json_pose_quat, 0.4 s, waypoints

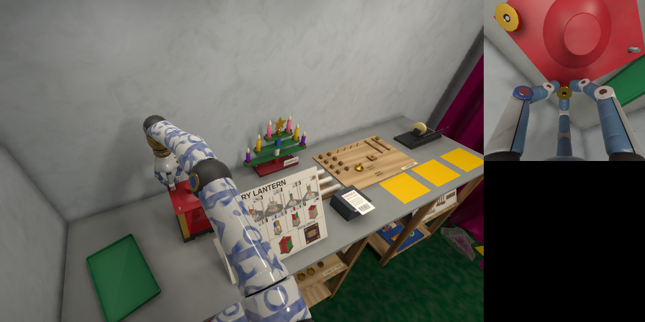R 703 66 207, 0 -1 -100, -42 91 -1, 19, tips 0 -17 147, 16 8 147, -16 9 146. Base. Camera 16 113 857, 68 -34 -65, -45 -89 0
{"arm": {"position": [0.703, 0.066, 0.207], "rotation": [0.002, 0.216, -0.976, 0.003], "gripper": 0.019, "thumb": [0.000, -0.017, 0.147], "index": [0.016, 0.008, 0.147], "middle": [-0.016, 0.009, 0.146]}, "base": [0.000, 0.000, 0.000]}

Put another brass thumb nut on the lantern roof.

{"arm": {"position": [0.702, 0.066, 0.202], "gripper": 0.005, "thumb": [0.000, -0.008, 0.143], "index": [0.004, 0.002, 0.140], "middle": [-0.005, 0.002, 0.141]}}
